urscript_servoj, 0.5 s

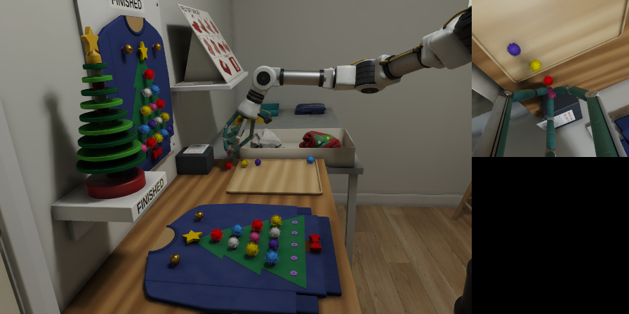R joints 50 57 -40 68 -112 67 143, 704 -462 896, 45 5 -89, 70 59 39, 16, tips 0 -13 199, 13 7 199, -13 8 199. Torso joints 386. Base. Camera 466 717 1281, 17 -93 -32, -98 -16 -6
servoj([0.8766, 0.9910, -0.7008, 1.1833, -1.9569, 1.1682, 2.4938])
rq_move(232)
set_thumb([0.000, -0.013, 0.199])
set_index([0.013, 0.007, 0.199])
set_middle([-0.013, 0.008, 0.199])
set_torso([0.386])
set_base([0.000, 0.000, 0.0000])

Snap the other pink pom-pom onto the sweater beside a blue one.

servoj([0.8250, 1.0142, -0.7571, 1.4922, -1.8933, 1.1989, 2.4631])
rq_move(253)
set_thumb([0.000, -0.007, 0.197])
set_index([0.003, 0.002, 0.195])
set_middle([-0.003, 0.002, 0.196])
